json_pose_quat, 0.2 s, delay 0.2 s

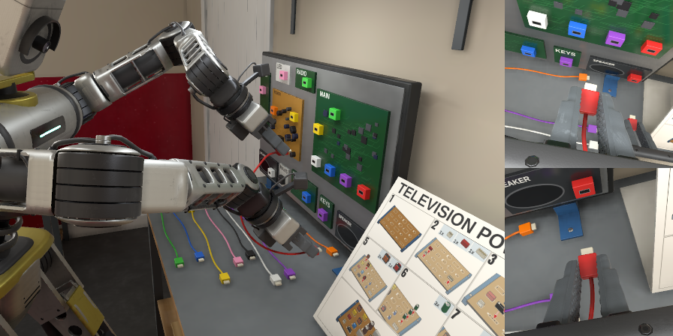R 595 -17 108, 65 27 -71, 39 -92 0, 17. L 536 84 279, 65 28 -71, 39 -92 0, 17. Base. Camera 508 -711 524, -3 94 -35, 100 4 1
{"right": {"position": [0.595, -0.017, 0.108], "rotation": [0.074, -0.907, -0.182, -0.373], "gripper": 0.017}, "left": {"position": [0.536, 0.084, 0.279], "rotation": [0.077, -0.905, -0.184, -0.376], "gripper": 0.017}, "base": [0.000, 0.000, 0.000]}

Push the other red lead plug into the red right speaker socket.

{"right": {"position": [0.614, -0.009, 0.098], "rotation": [0.074, -0.906, -0.182, -0.374], "gripper": 0.000}, "left": {"position": [0.555, 0.092, 0.268], "gripper": 0.000}}
